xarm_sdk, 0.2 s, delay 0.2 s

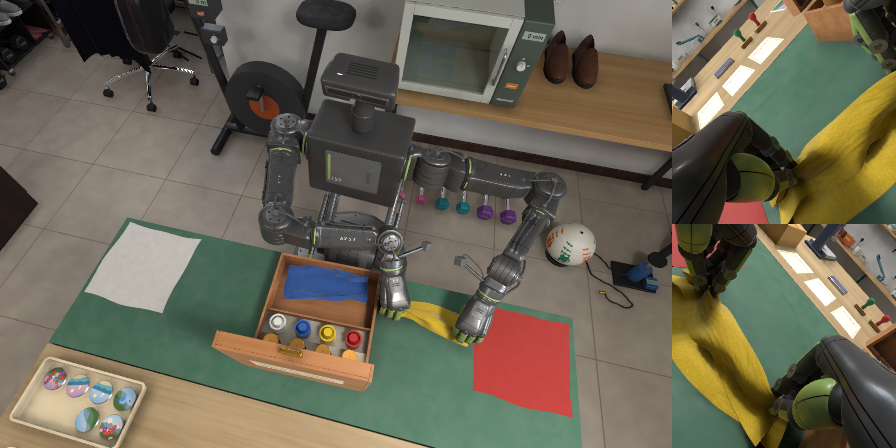R 405 229 788, 11 6 -99, 89 45 12, 0, tips 14 38 126, 22 51 126, 3 54 127, -13 48 122, -28 49 109. L 414 399 784, 12 -4 -99, -95 28 -12, 0, tips 15 -43 125, 21 -56 127, 3 -50 125, -13 -47 122, -28 -49 109. Base. Camera 844 170 1864, -52 -15 -84, -29 96 1
right.set_servo_cartesian([405.3, 229.0, 787.9, 172.9, -0.1, 116.7])
right.set_gripper_position(0)
right.move_thumb(14.3, 37.8, 125.8)
right.move_index(22.0, 51.2, 125.9)
right.move_middle(2.7, 53.7, 126.5)
right.move_ring(-12.8, 47.5, 122.0)
right.move_little(-28.0, 49.2, 109.2)
left.set_servo_cartesian([413.6, 399.1, 784.1, -172.9, -0.4, -106.4])
left.set_gripper_position(0)
left.move_thumb(15.4, -43.3, 125.0)
left.move_index(20.9, -56.1, 127.1)
left.move_middle(3.1, -49.6, 125.3)
left.move_ring(-12.6, -47.1, 121.9)
left.move_little(-28.0, -49.0, 108.7)
base.move(0.0, 0.0, 0.0)

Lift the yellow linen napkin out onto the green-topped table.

right.set_servo_cartesian([400.5, 228.7, 786.3, 173.5, -0.1, 116.7])
right.move_thumb(19.3, 77.6, 105.8)
right.move_index(18.3, 29.9, 115.5)
right.move_middle(4.6, 41.5, 120.0)
right.move_ring(-12.8, 47.3, 121.9)
right.move_little(-27.9, 49.4, 109.2)
left.set_servo_cartesian([408.1, 398.5, 783.3, -173.5, -0.5, -106.3])
left.move_thumb(19.6, -78.3, 106.6)
left.move_index(19.5, -32.6, 117.2)
left.move_middle(4.8, -40.9, 120.7)
left.move_ring(-12.6, -47.9, 121.9)
left.move_little(-27.9, -49.5, 109.2)
base.move(0.0, 0.1, 0.0)
